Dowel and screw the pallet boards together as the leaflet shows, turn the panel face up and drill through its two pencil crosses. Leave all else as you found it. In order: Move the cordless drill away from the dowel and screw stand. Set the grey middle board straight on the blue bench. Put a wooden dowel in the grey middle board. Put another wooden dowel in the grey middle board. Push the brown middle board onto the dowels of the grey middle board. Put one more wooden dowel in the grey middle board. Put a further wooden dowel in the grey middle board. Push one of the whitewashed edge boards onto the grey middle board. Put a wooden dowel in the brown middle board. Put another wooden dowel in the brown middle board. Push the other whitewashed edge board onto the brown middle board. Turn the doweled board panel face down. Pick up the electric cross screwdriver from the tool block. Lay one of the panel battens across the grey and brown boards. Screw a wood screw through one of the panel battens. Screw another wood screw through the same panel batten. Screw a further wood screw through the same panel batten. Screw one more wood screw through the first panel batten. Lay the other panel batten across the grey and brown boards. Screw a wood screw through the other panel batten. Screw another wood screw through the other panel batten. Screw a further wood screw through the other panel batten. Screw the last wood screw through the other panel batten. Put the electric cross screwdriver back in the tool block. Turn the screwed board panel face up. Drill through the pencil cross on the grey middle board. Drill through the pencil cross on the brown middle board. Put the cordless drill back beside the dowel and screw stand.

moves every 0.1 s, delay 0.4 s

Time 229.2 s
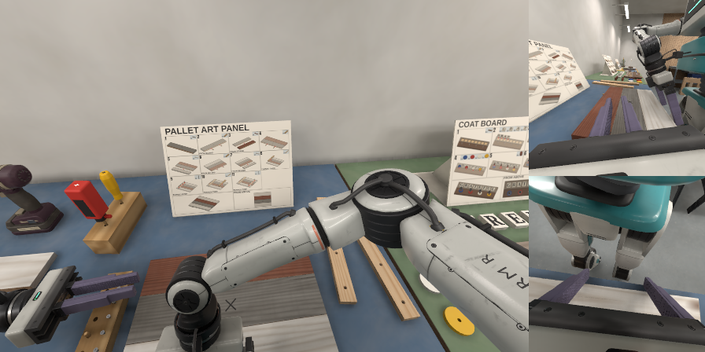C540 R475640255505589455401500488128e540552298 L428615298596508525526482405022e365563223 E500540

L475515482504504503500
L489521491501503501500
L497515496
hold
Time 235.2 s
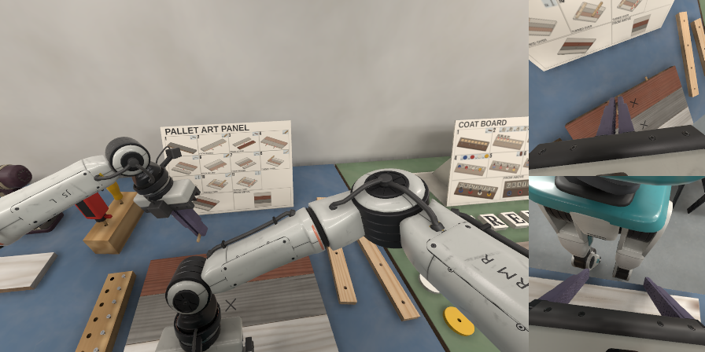C540 R475640255506589455401500488128e540552298 L458618334529596504595472486006e387563277 E500540

L510514507493492510500
L507516504496495506500
L503516502499498503500
L500511500
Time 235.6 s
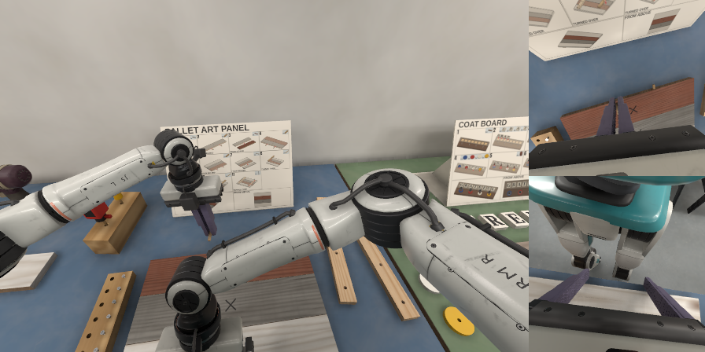C540 R475640255506589455401500488128e540552298 L463623337511599493599490504006e403562289 E500540

hold
L501500500500500499500
hold
hold
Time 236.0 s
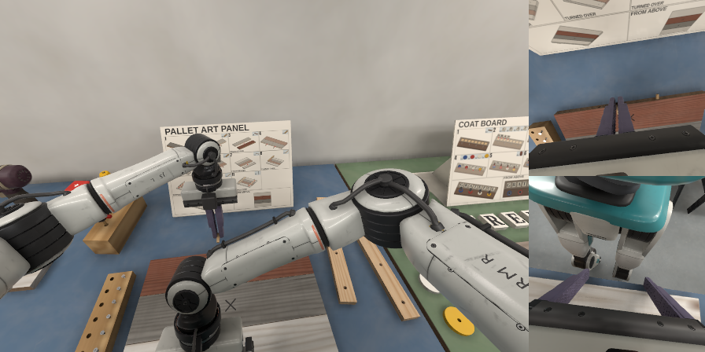C540 R475640255505589455401500488128e540552298 L466629339501599486599501512006e414563293 E500540

hold
hold
L488507499
L475513497
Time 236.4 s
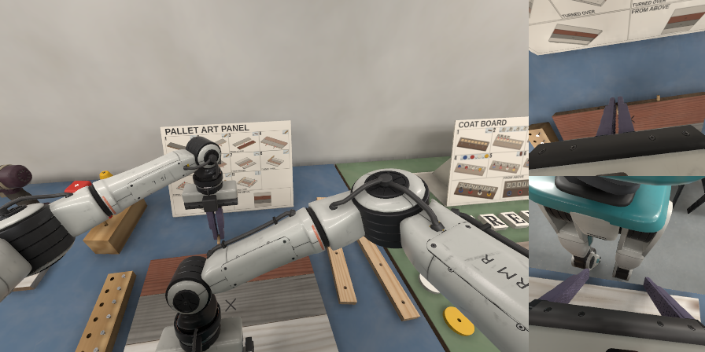C540 R475640255505589455401500488128e540552298 L466630339502599486599500512006e414563293 E500540

L471516496
L475515497500499500500
L482513498
L489511499
L494509500
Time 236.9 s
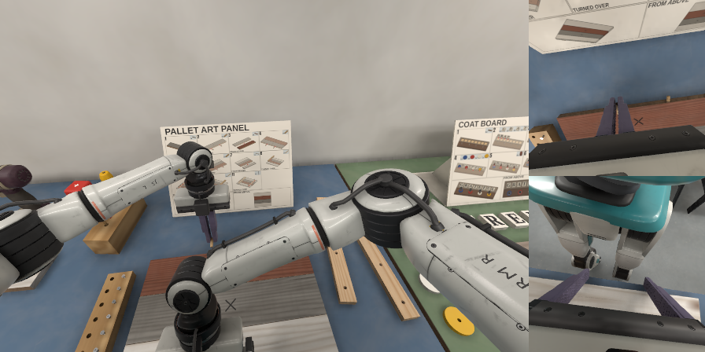C540 R475640255505589455401500488128e540552298 L459634338502599486599500512006e410564291 E500540

L498507500
L500505500
L501503500
L501501498
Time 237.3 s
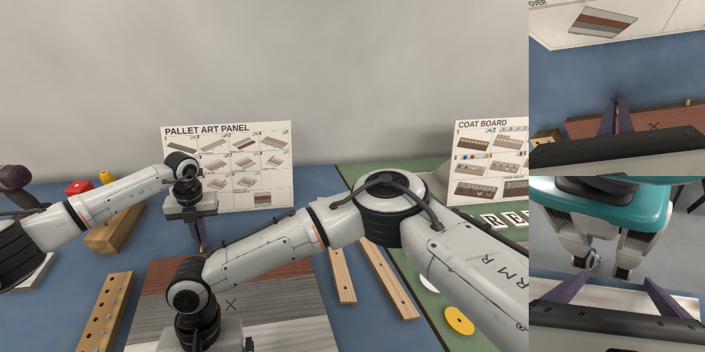C540 R475640255505589455401500488128e540552298 L452639338502599486599500513006e405566288 E500540

L501500497
L500500496
R500500501 L500500495
R500501503 L501500495499500500500
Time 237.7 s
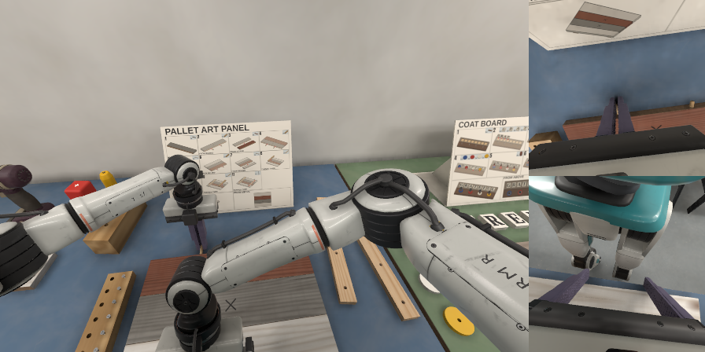C540 R475640255505589455401500488128e540552298 L452641338502599486599500513006e405567288 E500540

R499501504501500500500 L501501495
R499501504 L501501494
R499501505501500500500 L501501493498500500500
L501501493
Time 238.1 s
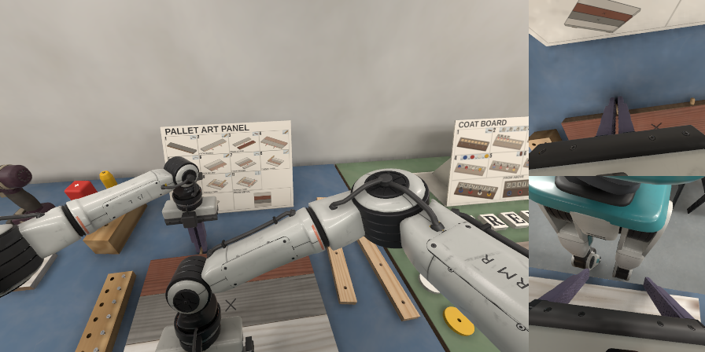C540 R475640255505589455401500488128e540552298 L452641336502599487599500513006e404567287 E500540

hold
R499501505
hold
hold
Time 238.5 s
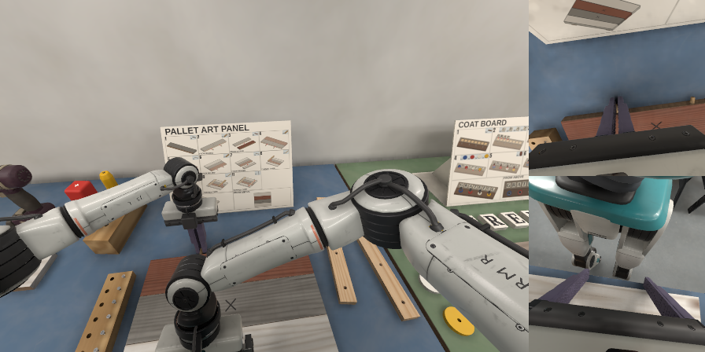C540 R475640256506589455401500487128e540552298 L452641335501599487599500513006e403567286 E500540

hold
R500501504 L501501497499500500510
R500500503 L501501498499500500509
R500500502 L500501500
R500500501500500500500 L500501501500500500500
L500501506504500500500
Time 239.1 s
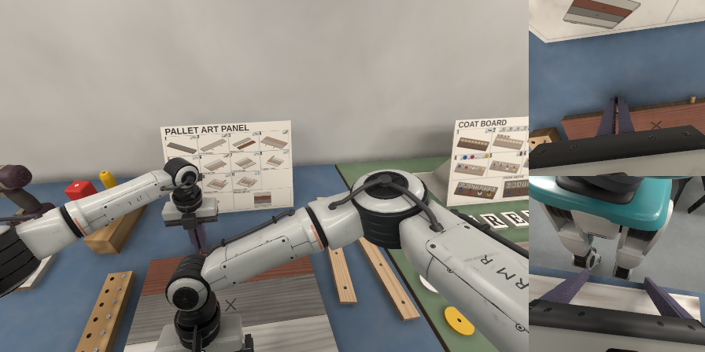C540 R475640256506589455401500487128e540552298 L452641335501599486599500513006e403567286 E500540

L499500509507501501500
L498500510509501501500
L499500509509500501500
L499500505505500500500
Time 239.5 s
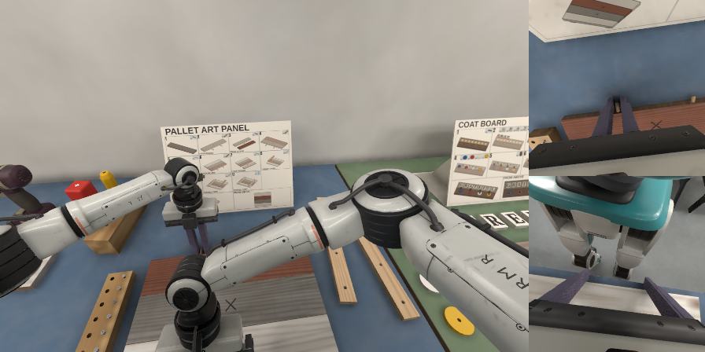C540 R475640256506589456401500487128e540552298 L452641335501599486599500513016e403567287 E500540

hold
hold
L500501500500500500485
hold
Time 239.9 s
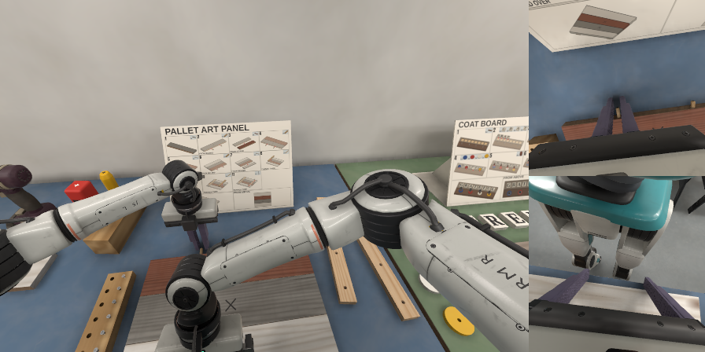C540 R475640256506589456401500487128e540552298 L452641338500600498599500512015e401567285 E500540

L500500500
hold
hold
hold
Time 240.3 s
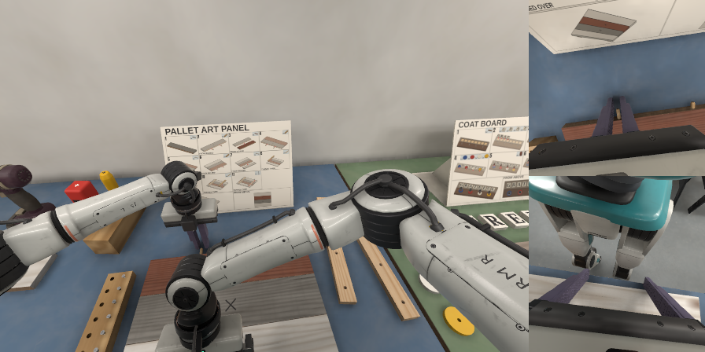C540 R475640256506589456401500487128e540552298 L452641339500600500599500512015e400567285 E500540

hold
hold
hold
hold
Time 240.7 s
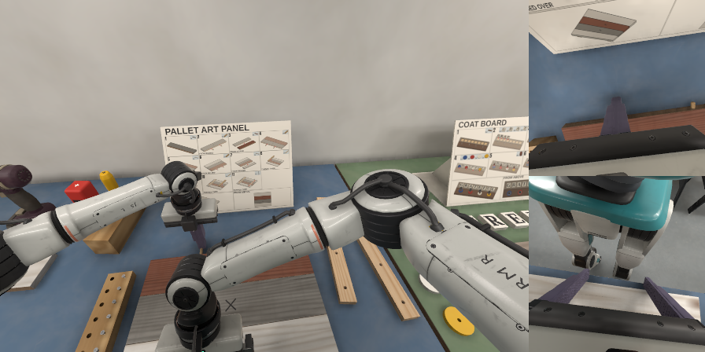C540 R475640256506589456401500487128e540552298 L452641339500600500599500512000e400567285 E500540

hold
R500500503501501500500 L501501497
R499501505 L501501493499500500500
R499502507501502500500 L501501492498500500500
R499503509502503500500 L501501489
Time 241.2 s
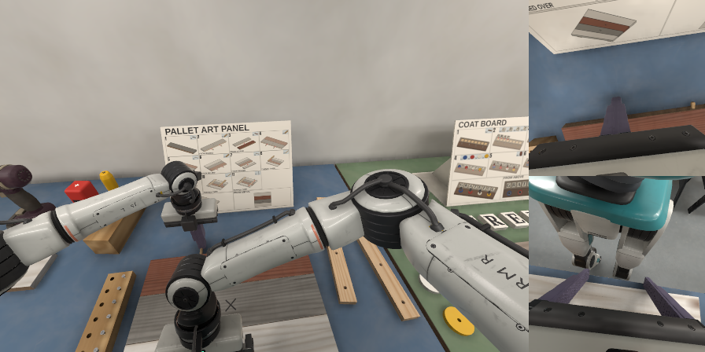C540 R475640256506589456401500487128e540552298 L452641339500600500599500512000e400567285 E500540

R499503511503503500500 L501501486497500500500
R498504513504504500500 L502501484496500500500
R498505515504505500500 L502502482
R498505517 L503502481495501500500
